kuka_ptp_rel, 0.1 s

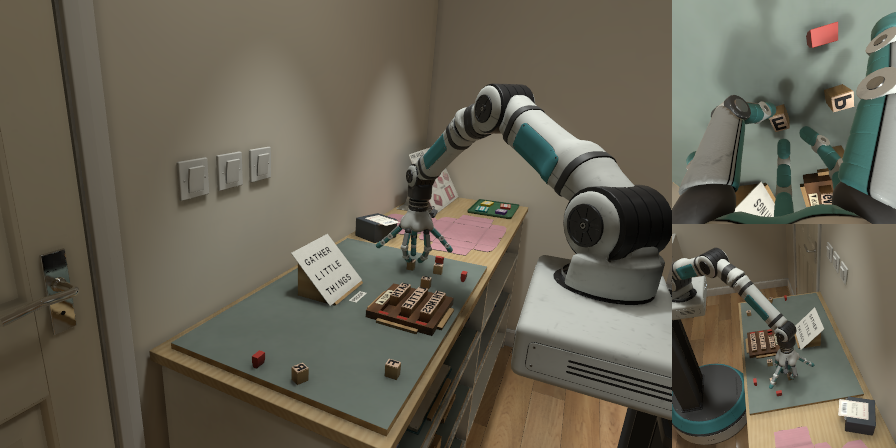R joints 45 57 69 0 53 -158, 529 -473 62, 0 0 -100, -38 92 0, 42, tips 0 -29 147, 113 -36 129, 17 23 146, -17 24 147, -111 -36 131. Torso joints 702. Base. Camera 131 809 566, 45 -84 -30, -88 -47 3

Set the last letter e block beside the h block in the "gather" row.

PTP_REL {A1 -0.04, A2 0.70, A3 -0.30, A4 0.00, A5 -0.39, A6 0.04}
GRIP(37.2)
SET_thumb({thumb_x 0.0, thumb_y 5.1, thumb_z -1.0})
SET_middle({middle_x -1.8, middle_y -2.0, middle_z 0.0})
SET_ring({ring_x 2.2, ring_y -3.5, ring_z 0.0})
